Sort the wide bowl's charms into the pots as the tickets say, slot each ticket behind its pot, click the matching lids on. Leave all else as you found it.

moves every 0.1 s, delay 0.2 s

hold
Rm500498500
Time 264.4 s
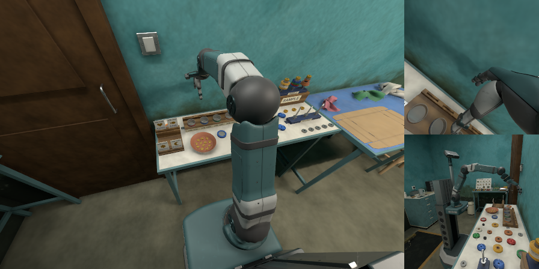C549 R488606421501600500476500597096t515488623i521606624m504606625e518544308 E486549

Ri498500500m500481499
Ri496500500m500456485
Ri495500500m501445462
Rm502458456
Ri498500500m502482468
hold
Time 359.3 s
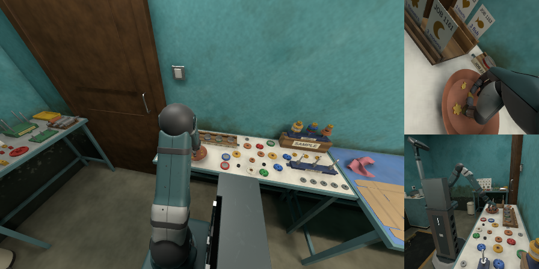C539 R482677411506600500502500600004t518532606i519559608m507543570e476555328 E421539

hold
R500500500m500500497
hold
hold
R500497500t499502498m500501499
R500493500
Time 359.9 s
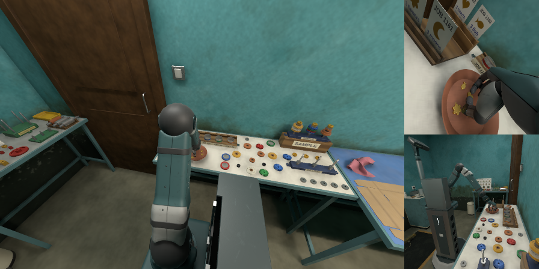C539 R482677411506600500502500600004t518533607i519559608m507543565e476555328 E421539

R500485500
R501476501500501500500
R507469510500503501500
R514468520500505502500
R522478533500506502500
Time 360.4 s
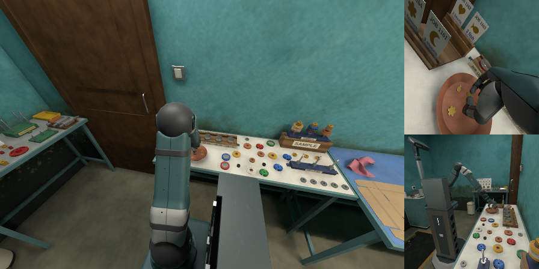C539 R482669412506600500503500600004t518533606i519559609m507544564e476551322 E421539

R528491541500507502500
R531498544500507502500
R531500542500506501500
R527502538501506501500
R523506532501505501500
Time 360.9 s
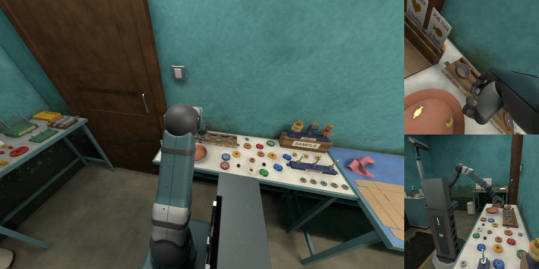C539 R495661431502600499515501599004t518533606i519559609m507544564e481559332 E421539

R515510521501503501500
R509512512
R504508505501501500500
hold
hold
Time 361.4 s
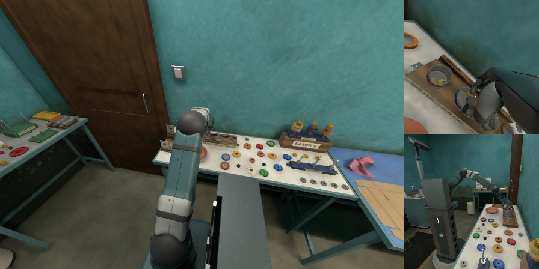C539 R504665444500600499522501598004t517533606i519559609m507544564e485568341 E421539

Rt500501499i500495497
Ri500496498
Rt500501500i500499500
Rt500499500i500501500
Rt500496501i500504500
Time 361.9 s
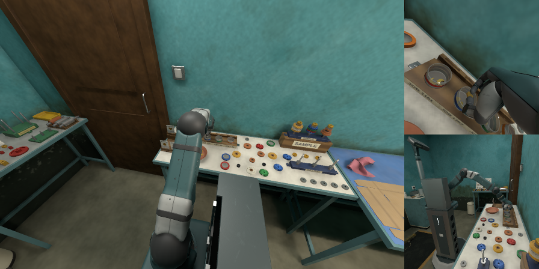C539 R504665444500600500522500598004t518533606i518559608m507544564e485568340 E421539

Rt500494501i500506500
Ri500507500m500499504
Rt500498499i499505499m500500506
Rt500500499i499502499m500500506
Rm500500506
